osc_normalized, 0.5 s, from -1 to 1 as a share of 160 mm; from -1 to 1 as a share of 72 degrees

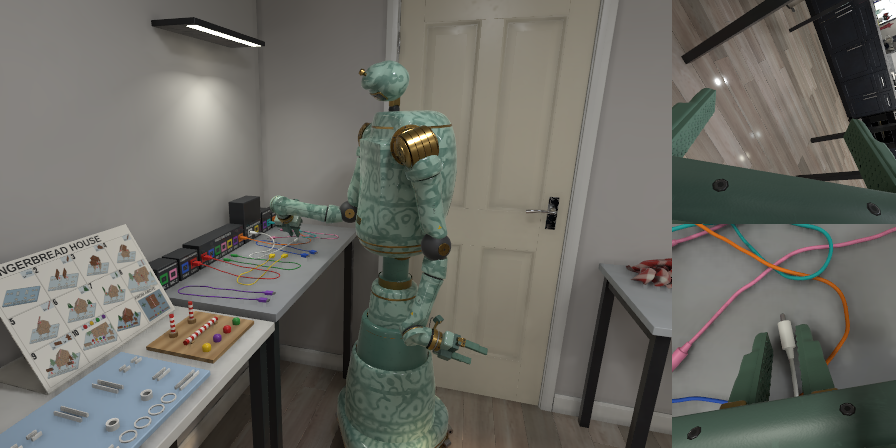R 338 -430 902, -31 -56 -77, -87 49 0, 22. L -166 320 691, -90 31 -32, -2 69 72, 110. Base. Camera 486 1391 1437, -18 -95 -26, -98 18 1

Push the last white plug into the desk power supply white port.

[-0.029, -0.041, -0.154, 0.001, 0.000, 0.007, 0.61, 0.000, 0.000, 0.000, 0.000, 0.000, 0.000, -1.00, 0.000, 0.000, 0.000]
